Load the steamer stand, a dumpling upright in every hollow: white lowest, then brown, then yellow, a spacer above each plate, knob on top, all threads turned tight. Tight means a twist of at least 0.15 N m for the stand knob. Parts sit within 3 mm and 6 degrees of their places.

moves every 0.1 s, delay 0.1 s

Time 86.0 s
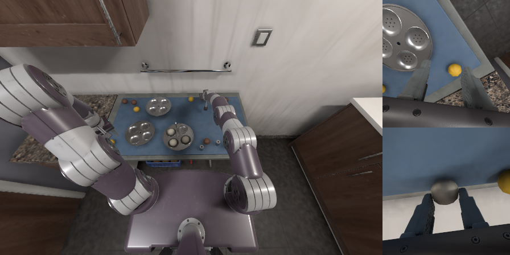C558 R523687444491571570401500487040e537617340 L391653332494600506425500434050e425543295 E500557

R501498498500500500496
R501499499501500500509
R501499499501500500497
hold
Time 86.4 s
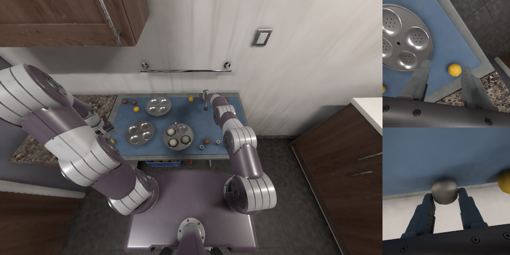C558 R523687443491570571401500487039e537616340 L391653332494600506425500434050e425543295 E500557

R500499499500500500509
R500499499500500500497
R501499498500500500496
R501499498500500500509
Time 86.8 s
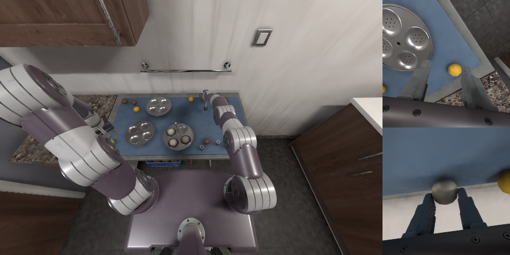C558 R523687443491570570401500487036e537616340 L391653332494600506425500434050e425543295 E500557

R501499498500500500497
R501499499500500500496
R501498499500500500509
R501498499500500501497
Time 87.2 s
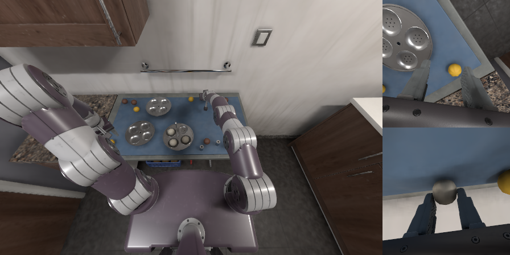C558 R523687443491571570401500487035e537616340 L391653332494600506425500434050e425543295 E500557

hold
R501498498500500500500
R500489498
R499479496499498500500
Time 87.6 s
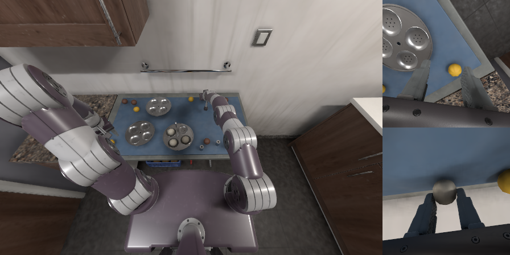C558 R523684443490571570401500487034e537615340 L391653332494600506425500434050e425543294 E500557

R495473485498494499500
R490472472497491498500
R484477459496486498500
R480485450494481498500
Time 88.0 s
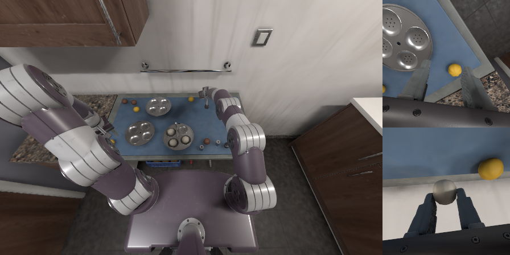C558 R518675432483574566404501474034e537598334 L391653332494600506425500434050e425543294 E500557

R478491445494478498500
R477494444495476498500
R477496444496474499500e504494467 Le500500501
R477495443497473501500
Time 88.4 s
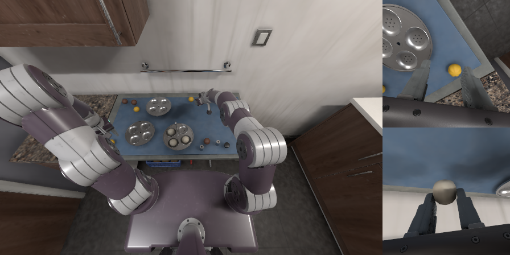C558 R507672406462578549422501438034e538591320 L391653332494600506425500434050e425543295 E500557

R476494443499473502500
R476494443500474503500e503490475 Le500500500
R477494443501475504500e502485479 Le500500500
R477494444502477505500e501483481 Le501500500
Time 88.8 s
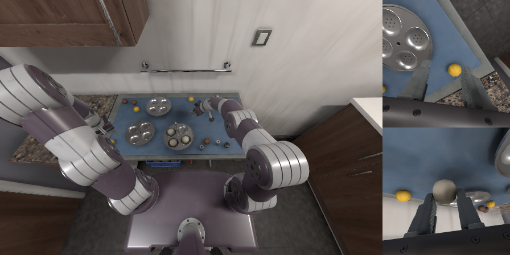C558 R498669384445576535446500416034e539587307 L391653333494600506425500434050e425543295 E500557

R479494448502481505500e500483484 Le501500500
R483495454502485504500e499483487 Le501500500
R486495464502489504500e498486490 Le500500500
R490497473501493503500e498490493 Le500500500
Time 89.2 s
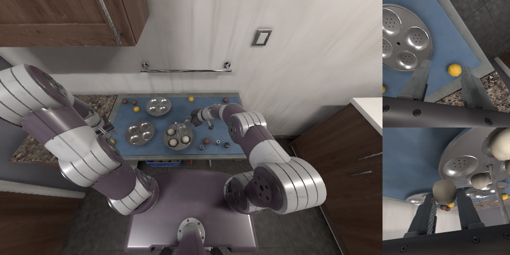C558 R490667365434571524466501406034e539579301 L391653333494600506425500434050e425543295 E500557

R495498484
hold
hold
hold
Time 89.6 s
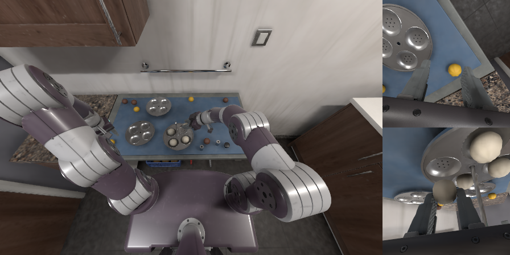C558 R488667362433571522469500405034e539578299 L391653333494600506425500434050e425543295 E500557

R497503500500499500500
R493508501e495505508
R490513502e493507511
R489517502e492509513
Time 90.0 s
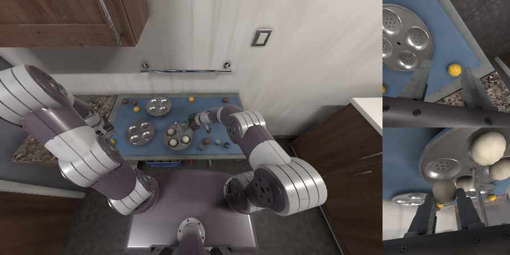C558 R485671362433571522470500405034e537580303 L391654333494600506425500434050e425543295 E500557

R491517501e492509512
R495515500e494507512 Le500501500
R499512500e496505509
R501508499e498505505
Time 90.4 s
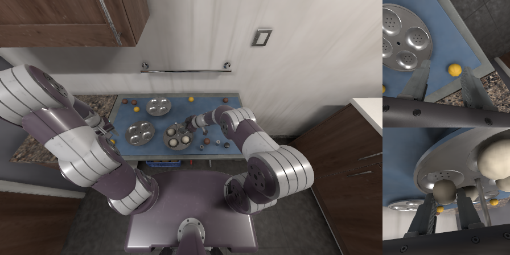C558 R483678363433571522470500405034e534584308 L391654333494600506425500434050e425543295 E500557

R501503499e499503502
R501501499500500500516e500501501
Re499501501
hold
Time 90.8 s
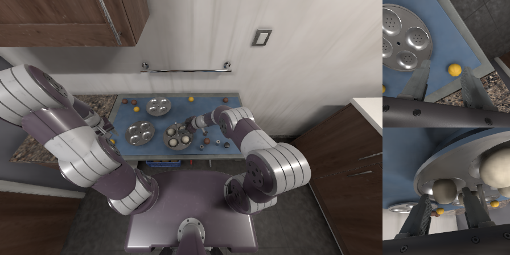C558 R482679363433571522470500405050e534584308 L391653333494600506425500434050e425543295 E500557

hold
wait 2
R503488498
R507477497500501500500
R519472495500502500500
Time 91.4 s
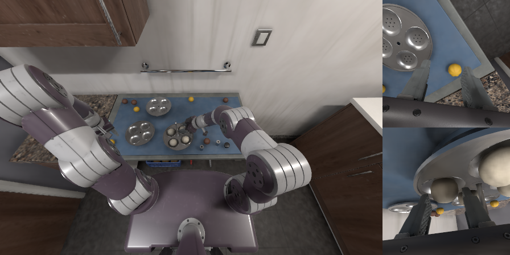C558 R483676363433571522469500405050e535580306 L391654333494600506425500434050e425543295 E500557

R532473494499504499497
R546482495498507498500
R555493497497510497500
R560502499497512497500e521487498 Le501500500
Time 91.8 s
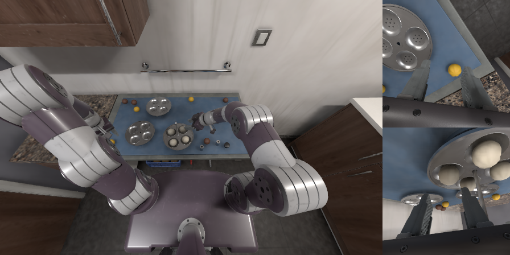C558 R499666361436572526461500408047e543572300 L391653333494600506425500434050e425543295 E500557

R561506500497514497495e521490500
R560506501498515496500e520495496
R561506500498515496500e520496498 Le499500501
R561506500498516497500e521498498
